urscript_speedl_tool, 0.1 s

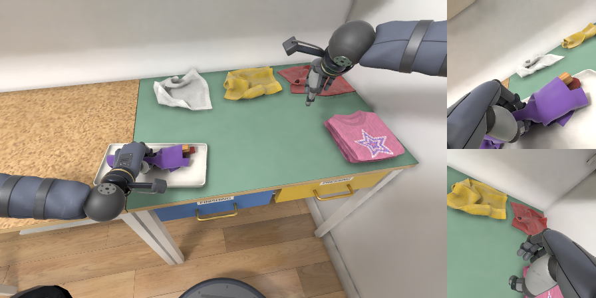R 239 381 489, 0 100 0, 26 0 97, 36, tips 15 21 125, 21 72 125, 4 72 126, -13 73 122, -28 75 109. L -212 515 363, 8 88 48, 12 47 -88, 0, tips 15 -36 123, 23 -52 126, 4 -48 124, -12 -56 121, -29 -55 110. Base. Head 5 52. Camera 1343, 0 79 62, 100 0 0

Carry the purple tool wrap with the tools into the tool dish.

speedl(in_tool([0.000, 0.000, 0.000, 0.00, 0.00, 0.00]), a=5) # right
rq_move(158) # right
set_thumb([0.000, 0.000, 0.000]) # right
set_index([0.000, 0.000, 0.000]) # right
set_middle([0.000, 0.000, 0.000]) # right
set_ring([0.000, 0.000, 0.000]) # right
set_little([0.000, 0.000, 0.000]) # right
speedl(in_tool([0.000, 0.000, 0.000, 0.00, 0.00, 0.00]), a=5) # left
rq_move(182) # left
set_thumb([0.004, 0.017, 0.005]) # left
set_index([-0.002, -0.021, -0.001]) # left
set_middle([0.007, 0.013, -0.010]) # left
set_ring([0.000, 0.000, 0.000]) # left
set_little([0.014, -0.025, -0.014]) # left
set_base([0.000, 0.000, 0.00])
set_head([0.00, 0.00])
